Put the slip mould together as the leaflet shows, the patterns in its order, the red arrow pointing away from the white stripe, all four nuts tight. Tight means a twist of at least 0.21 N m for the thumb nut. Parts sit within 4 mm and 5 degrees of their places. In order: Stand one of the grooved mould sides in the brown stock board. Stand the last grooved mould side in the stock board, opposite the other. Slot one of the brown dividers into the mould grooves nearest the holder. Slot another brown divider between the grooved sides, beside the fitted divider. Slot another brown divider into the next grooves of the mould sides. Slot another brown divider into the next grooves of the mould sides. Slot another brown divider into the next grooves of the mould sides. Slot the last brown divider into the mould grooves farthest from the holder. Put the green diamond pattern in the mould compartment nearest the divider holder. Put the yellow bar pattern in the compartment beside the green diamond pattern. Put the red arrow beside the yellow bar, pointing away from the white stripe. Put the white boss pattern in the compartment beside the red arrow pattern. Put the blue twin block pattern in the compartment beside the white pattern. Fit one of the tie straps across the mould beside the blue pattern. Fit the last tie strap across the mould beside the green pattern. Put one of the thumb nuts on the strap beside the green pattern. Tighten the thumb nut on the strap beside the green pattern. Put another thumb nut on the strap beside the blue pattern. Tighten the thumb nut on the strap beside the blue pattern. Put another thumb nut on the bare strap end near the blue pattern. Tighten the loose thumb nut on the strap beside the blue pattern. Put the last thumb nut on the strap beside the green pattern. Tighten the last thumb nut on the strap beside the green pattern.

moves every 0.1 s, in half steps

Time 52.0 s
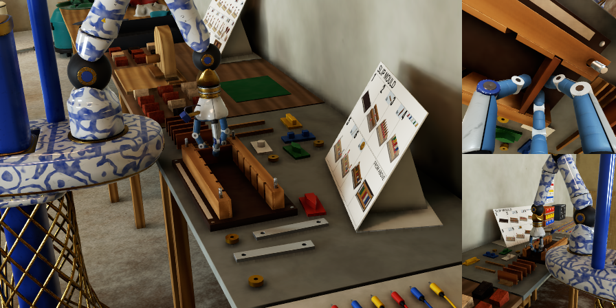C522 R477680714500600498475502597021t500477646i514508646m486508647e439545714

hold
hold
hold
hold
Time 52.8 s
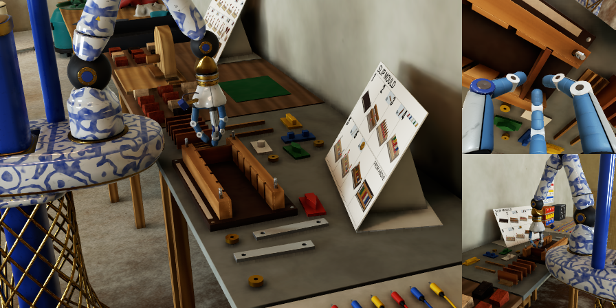C522 R476671717501600498475502597023t500470646i514506646m487504646e431542714

R471460578
R461494601t500498500
R457514610502498502500
R457516610
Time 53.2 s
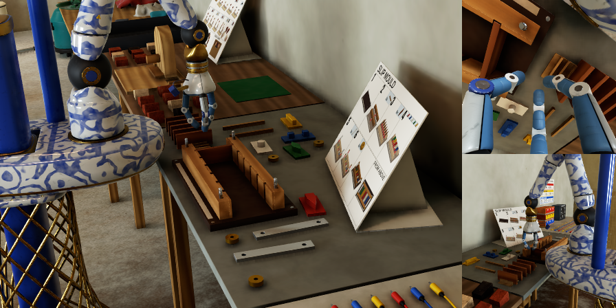C522 R468669738500600498473502596026t500468647i513508647m487507647e425540719

R459516601504498501500
R465516587
R475516563502498500500
R485514540502498500500
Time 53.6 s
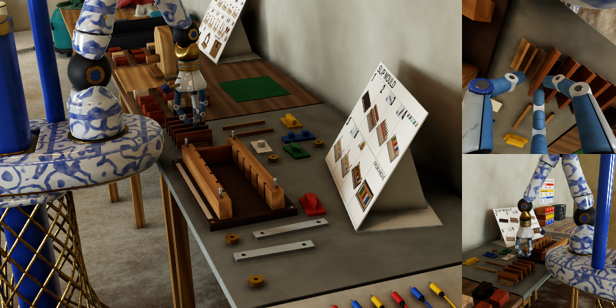C522 R462673754500600499472501596026t500468647i513508647m487507647e427541726

R493508519
hold
hold
hold
